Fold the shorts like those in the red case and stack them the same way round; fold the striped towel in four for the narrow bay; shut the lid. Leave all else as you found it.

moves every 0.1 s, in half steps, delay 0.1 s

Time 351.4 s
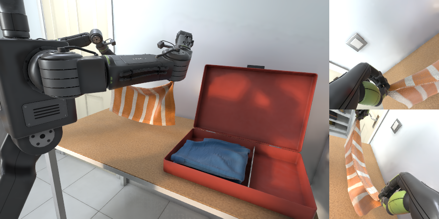C519 R512538502500600500472500596000t514548621i521554625m503557625r487550622l472553609e508510408 L424538550500600500452500412000t516451620i522446625m504443625r487449621l473447609e339509510

hold
hold
hold
hold
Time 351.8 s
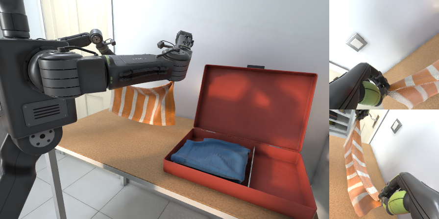C519 R512538502500600500472500596000t514548621i521554625m503557625r487550622l472553609e508510408 L424538550500600500452500412000t516451620i522446625m504443625r487449621l473447609e339509510

hold
hold
hold
hold
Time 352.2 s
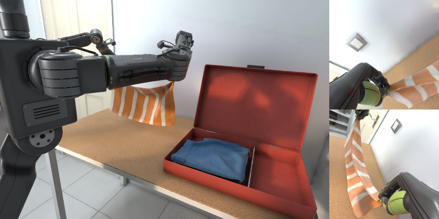C519 R512538502500600500472500596000t514548621i521554625m503557625r487550622l472553609e508510408 L424538550500600500452500412000t516451620i522446625m504443625r487449621l473447609e339509510

hold
hold
hold
hold
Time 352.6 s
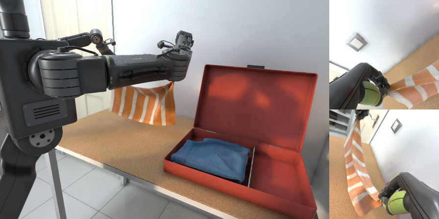C519 R512538502500600500472500596000t514548621i521554625m503557625r487550622l472553609e508510408 L424538550500600500452500412000t516451620i522446625m504443625r487449621l473447609e339509510

hold
hold
hold
hold
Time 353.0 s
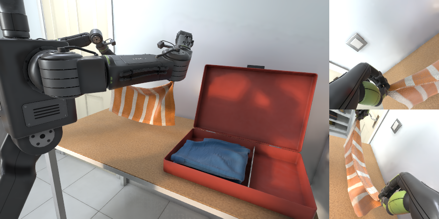C519 R512538502500600500472500596000t514548621i521554625m503557625r487550622l472553609e508510408 L424538550500600500452500412000t516451620i522446625m504443625r487449621l473447609e339509510

hold
R508508503e493494510 L501508506
R514520504e493500514 L504520512
R510538499500500500500 L498538506502502501500
